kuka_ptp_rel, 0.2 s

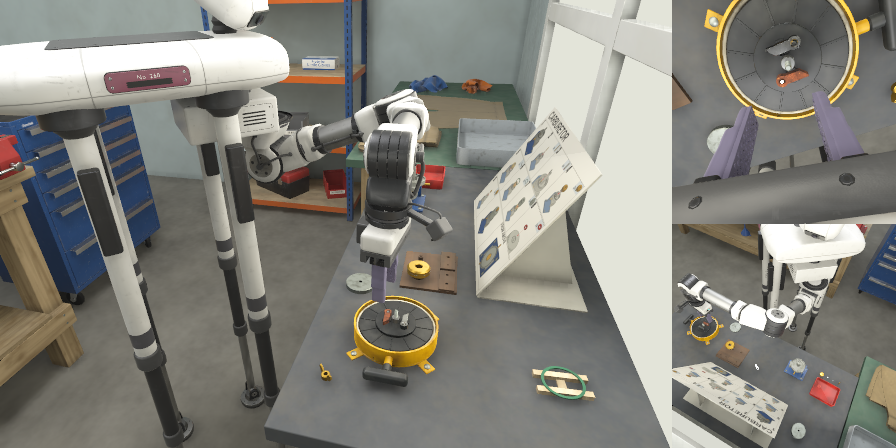R joints 43 112 87 88 67 94 -81, 242 -539 96, -1 1 -100, -78 -63 0, 48. Torso joints 544. Base. Camera -81 -1014 526, 39 78 -48, 89 -46 -3

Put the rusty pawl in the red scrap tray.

PTP_REL {A1 1.13, A2 -0.78, A3 1.10, A4 -1.40, A5 0.57, A6 -0.84, A7 -0.91}
